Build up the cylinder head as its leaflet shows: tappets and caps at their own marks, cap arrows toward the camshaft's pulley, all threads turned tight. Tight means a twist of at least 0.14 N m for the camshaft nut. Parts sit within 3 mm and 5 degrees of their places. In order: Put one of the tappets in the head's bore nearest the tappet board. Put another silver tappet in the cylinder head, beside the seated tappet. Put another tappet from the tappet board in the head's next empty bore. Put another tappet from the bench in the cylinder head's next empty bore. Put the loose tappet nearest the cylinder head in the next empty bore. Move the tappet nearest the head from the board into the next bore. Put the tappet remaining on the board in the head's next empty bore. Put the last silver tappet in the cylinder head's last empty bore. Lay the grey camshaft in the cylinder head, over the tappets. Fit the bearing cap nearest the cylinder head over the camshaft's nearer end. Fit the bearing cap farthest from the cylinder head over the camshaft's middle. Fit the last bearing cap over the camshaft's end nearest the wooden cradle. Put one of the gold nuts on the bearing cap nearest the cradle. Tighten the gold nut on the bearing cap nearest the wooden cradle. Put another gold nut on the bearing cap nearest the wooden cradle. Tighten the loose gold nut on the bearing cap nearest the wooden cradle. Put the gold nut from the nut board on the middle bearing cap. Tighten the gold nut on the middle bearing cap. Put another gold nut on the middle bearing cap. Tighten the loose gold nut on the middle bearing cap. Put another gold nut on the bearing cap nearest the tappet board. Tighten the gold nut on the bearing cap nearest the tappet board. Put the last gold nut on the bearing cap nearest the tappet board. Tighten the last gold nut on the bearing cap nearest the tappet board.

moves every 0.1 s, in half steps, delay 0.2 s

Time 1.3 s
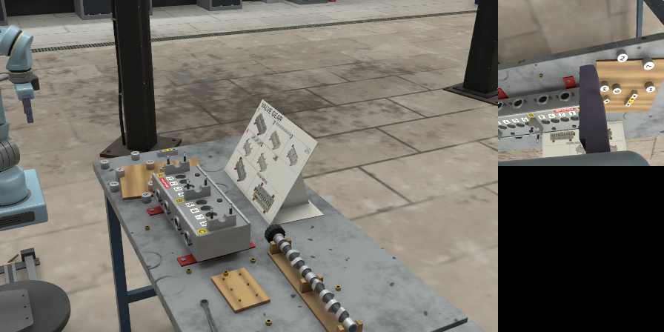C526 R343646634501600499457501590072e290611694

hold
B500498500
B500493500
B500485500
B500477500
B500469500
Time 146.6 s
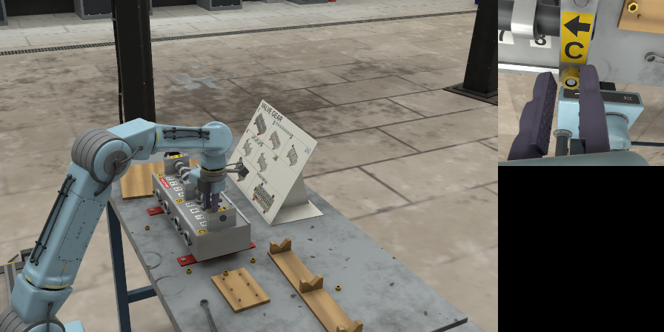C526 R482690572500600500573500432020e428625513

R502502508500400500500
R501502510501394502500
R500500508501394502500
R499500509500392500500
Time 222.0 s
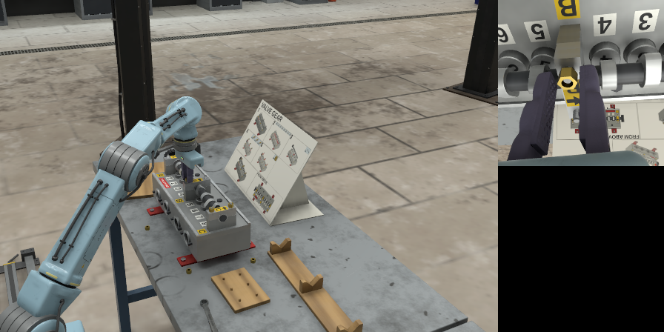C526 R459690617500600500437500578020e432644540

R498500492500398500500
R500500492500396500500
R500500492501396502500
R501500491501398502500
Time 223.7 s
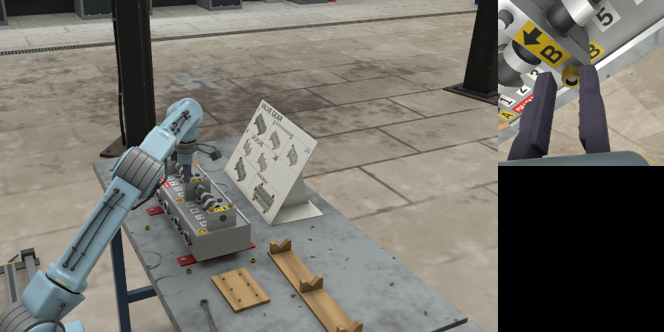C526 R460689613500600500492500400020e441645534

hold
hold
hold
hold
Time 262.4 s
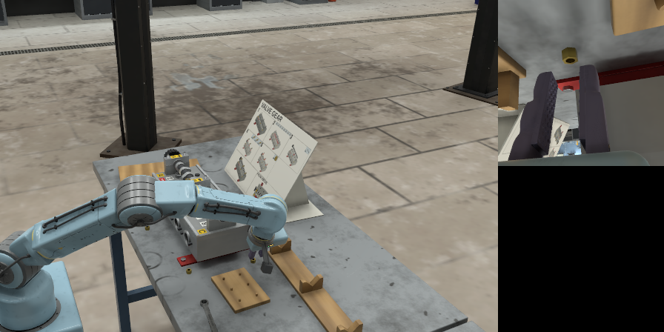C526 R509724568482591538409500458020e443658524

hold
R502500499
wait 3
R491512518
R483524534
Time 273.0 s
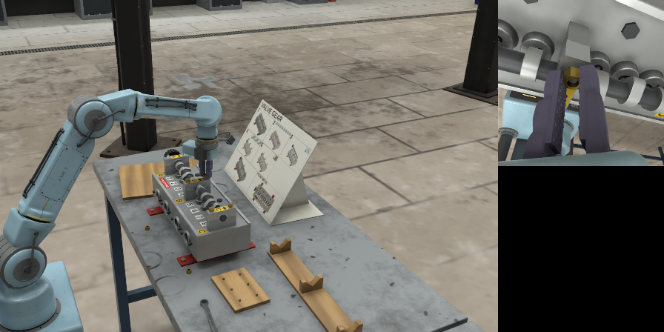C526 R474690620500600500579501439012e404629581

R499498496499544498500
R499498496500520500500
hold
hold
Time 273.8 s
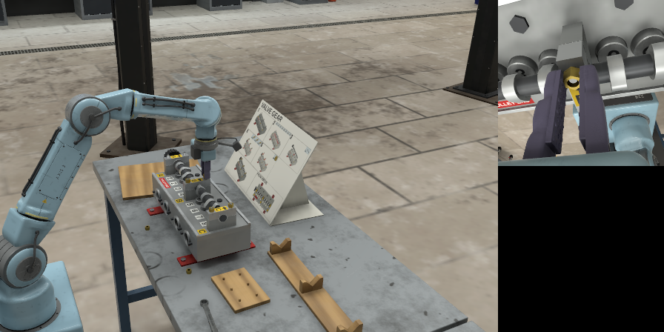C526 R474690619500600500542500409014e401629584

R502502499500492500500
R505502496500478500500
R505500496500454500500
R507500502500422500500
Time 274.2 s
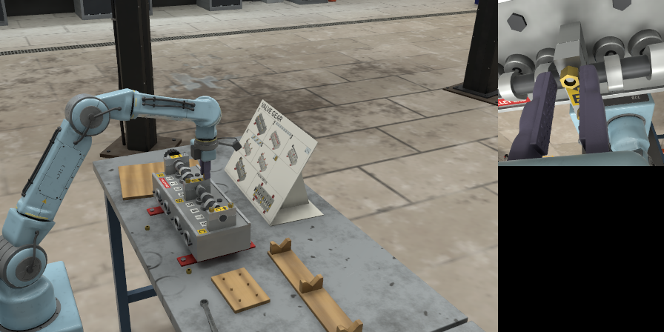C526 R474690619500600500546500411020e401629584

R506500506500400500500
R505500509501392502500
R503500510501392502500
R502502508500392500500
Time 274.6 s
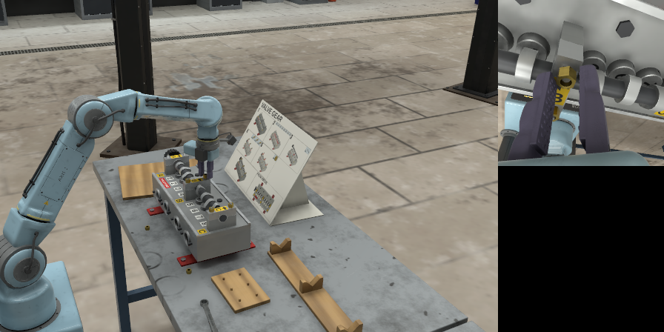C526 R475690619500600500589500454020e404629581

R499502509500392500500
R497500509501394502500
R497498509501392502500
R496500508501392502500e514500479
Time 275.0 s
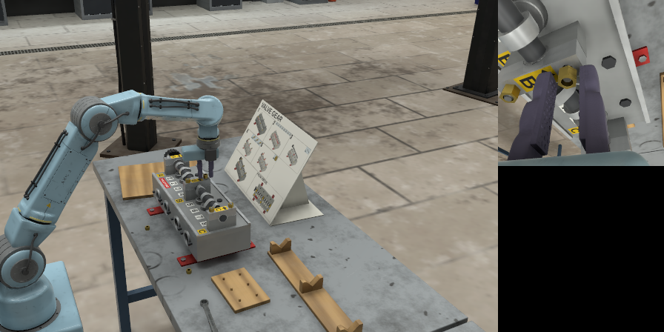C526 R475690621500600500594500534020e407629578

R492500507501390502500
R490500503500392500500
R490500503502392499500
R492500500503392501500
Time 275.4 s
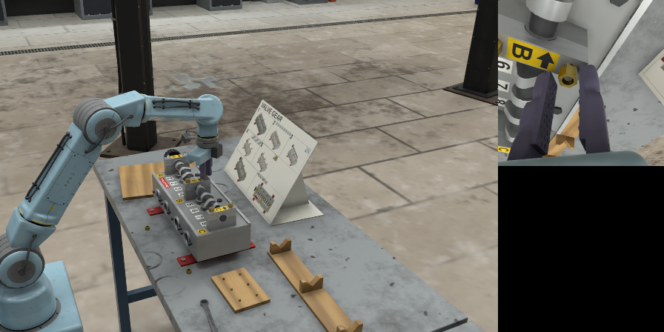C526 R474689623500600500540500592020e410630574

R491502499501392502500
R491500497500392500500
R492498494500394500500
R494500494502396499500
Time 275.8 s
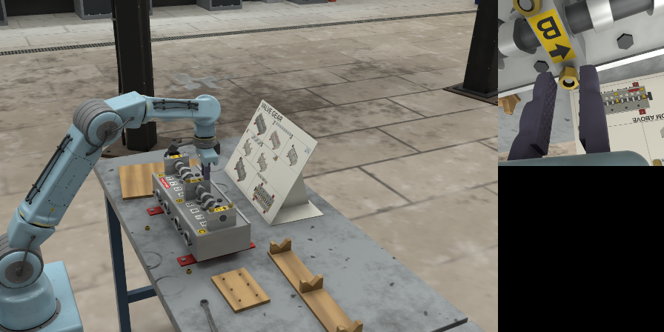C526 R472690623500600500459500591020e411629571

R494500494503396501500
R496500493500396500500
R498500492500394500500
R500500492503396501500
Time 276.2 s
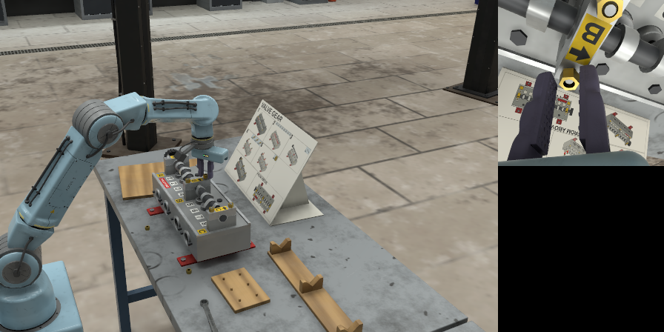C526 R471689621500600500406500535020e412628566

R501500491503400501500e515506474
R503500491500398500500
R504500492500400500500
R506500498502420499500
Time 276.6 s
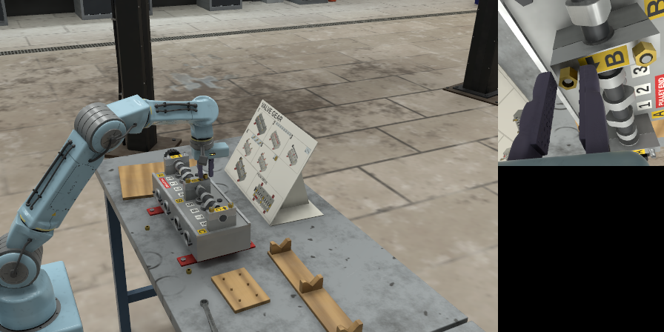C526 R471690620500600500409500459020e415629562

R508500500502444499500
R504500501500472500500
hold
hold
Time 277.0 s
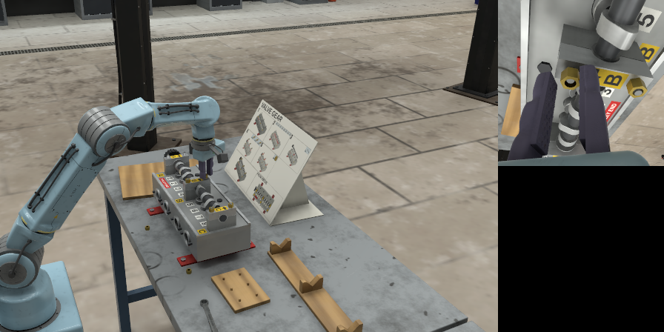C526 R472689619501600500442500419020e417630559

hold
R500500500500500500480
hold
hold
hold
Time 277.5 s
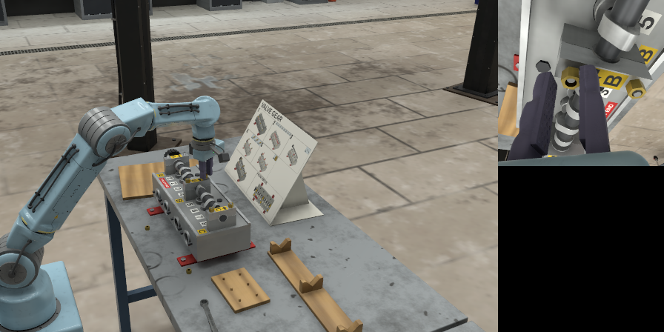C526 R472689619500600500443500418019e418631559

hold
hold
R499500498501510502500
R498500501501526502500
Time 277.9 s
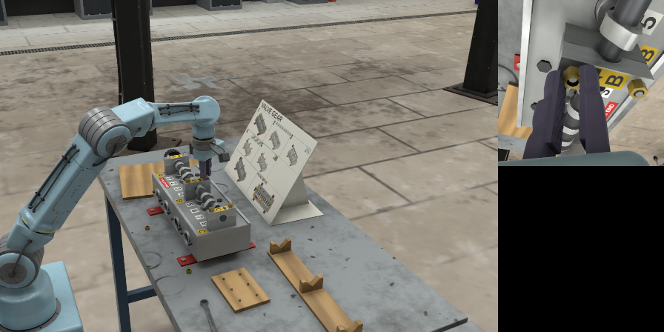C526 R472689619501600500443500418012e418631559

R498500501498548501500
R497500503498578501500
R497500503497598499500
R499500504497600499500
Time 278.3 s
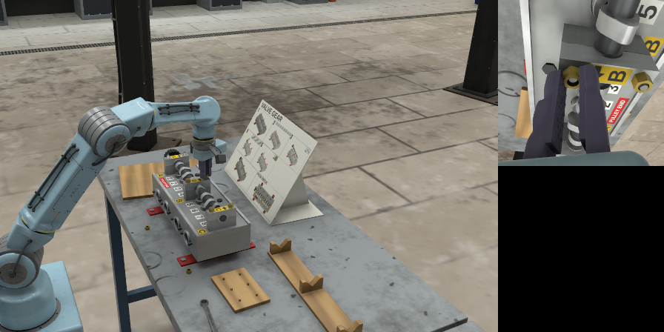C526 R472690620500600500428500430012e417630560

R499500504498604501500
R501500504498604501500e492498515
R501500504497602499500
R503500503497604499500
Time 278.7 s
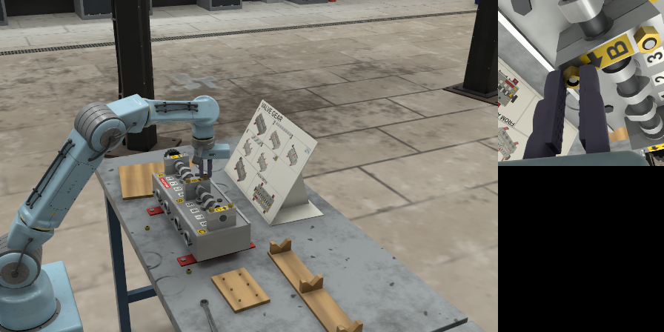C526 R472690621500600500400500499012e414629564

R503500503498602501500
R505500503498604501500
R505500503497608499500
R506500500497610499500
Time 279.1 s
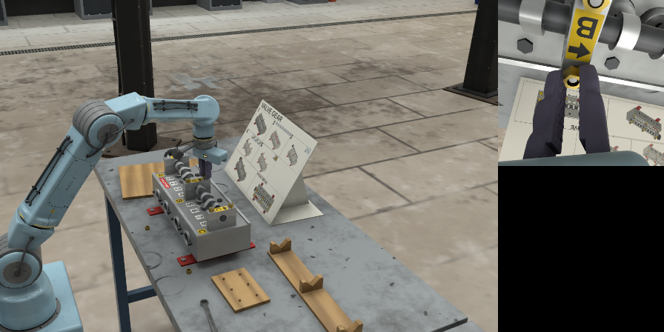C526 R472690622500600500428500569012e412629568

R506500500497608499500
R508500498498610501500e496502514
R508500498500608500500e497502511
R507500496497608499500e493502513
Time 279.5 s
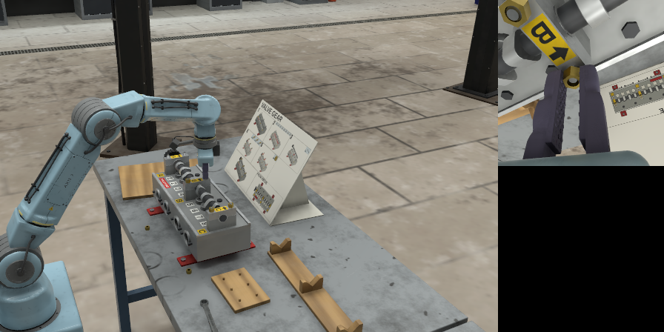C526 R473690622500600500501500600012e410629572

R506500494497608499500
R505500494497608499500
R504500492499610498500
R502500493499610498500
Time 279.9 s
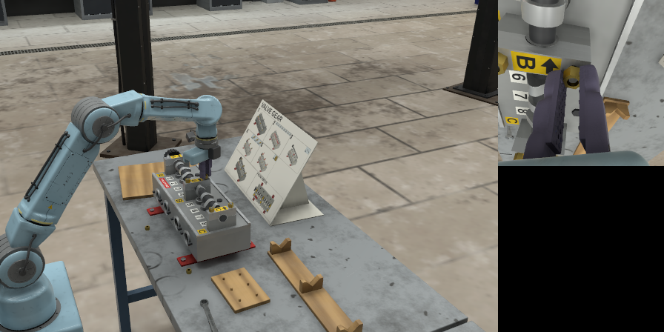C526 R474690622500600500573500568012e409629575

R501500491498610501500
R500500492498606501500
R500500492499608498500
R498500492499606498500
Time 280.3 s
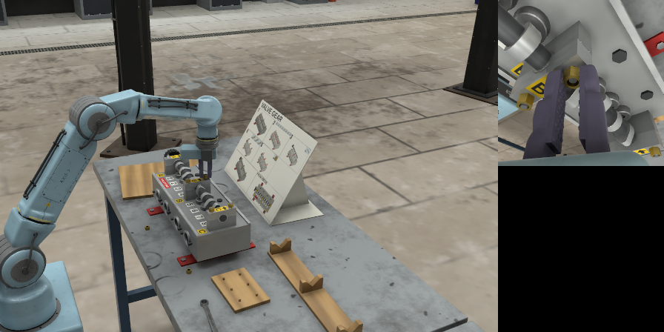C526 R475690621500600500600500492012e406629579

R498500492497602499500
R498500494497580499500
R499500496497554499500
R499500496500526500500
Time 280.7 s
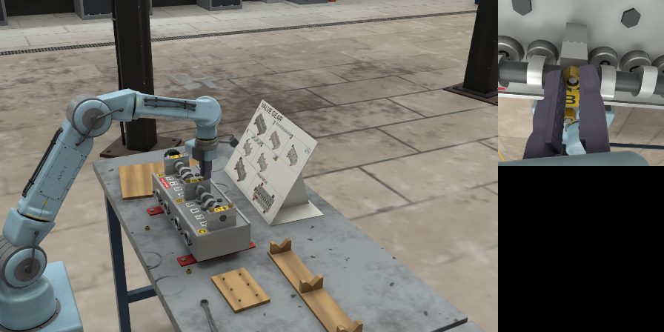C526 R474690620500600500564500423012e403629583

R499500498500508500500
hold
hold
R501500497500498500510
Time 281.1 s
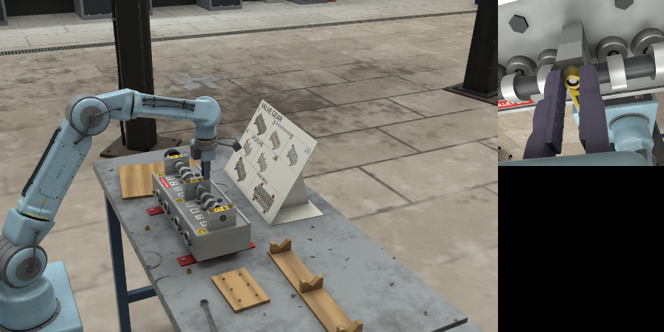C526 R474690620500600500542500409012e401629584

R501500497500498500508
hold
hold
R500500500500490500500
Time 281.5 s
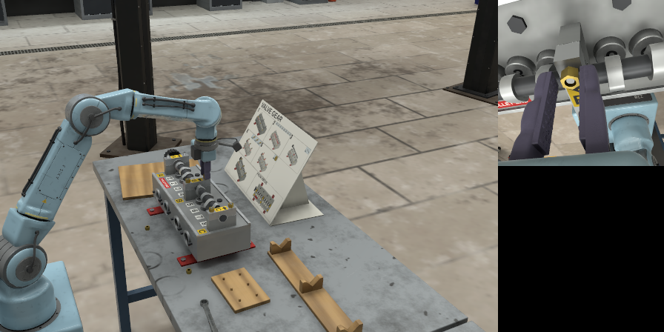C526 R474690619500600500542500409020e402629584

R503500497500474500500
R507500496500448500500
R507500502500418500500
R506500506500396500500
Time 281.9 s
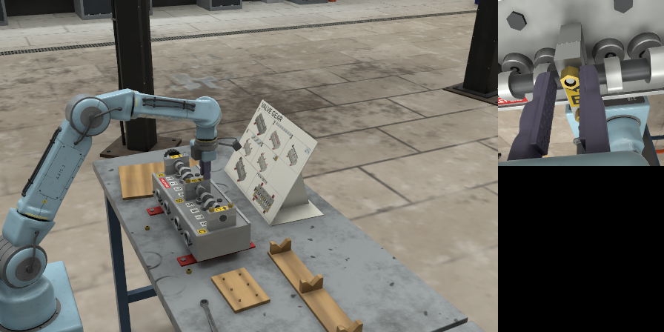C526 R474690619500600500551500414020e402629583

R505500509501392502500
R503500510501392502500
R501500510501392502500e519502480
R499500509500394500500e517502480
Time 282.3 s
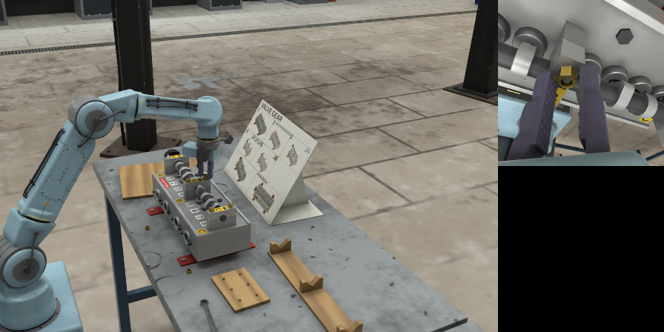C526 R475690620500600500595500467020e405629580

R498500507500394500500
R494500508501392502500
R494500508501392502500
R494502506501390502500
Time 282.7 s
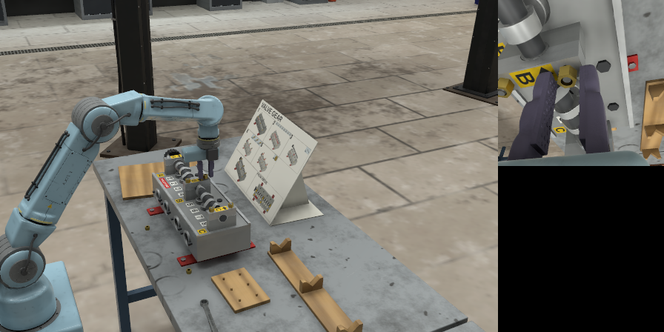C526 R475690622500600500588500547020e408630576

R491502505501392502500
R490500501502392499500
R489500499502390499500
R491498499500392500500
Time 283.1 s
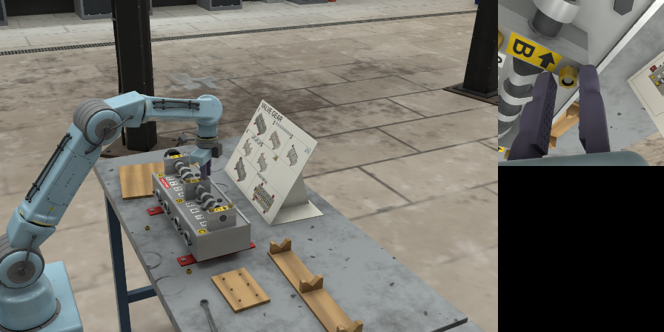C526 R474690623500600500526500596020e411630574

R493500498501394502500
R492500494501394502500
R493500492502394499500
R494500494502394499500
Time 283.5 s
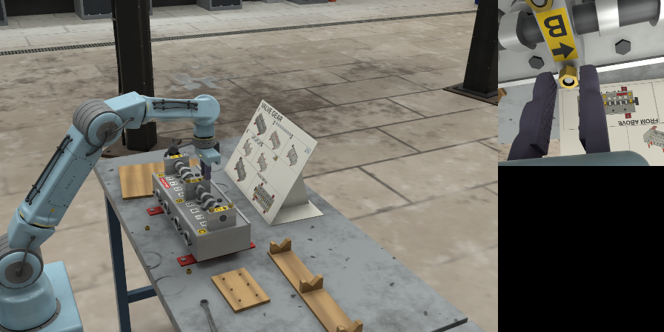C526 R472690623500600500448500585020e412629570

R496500493500396500500
R498500492501396502500
R501500491501396502500e515504474
R503500491502398499500e517504474
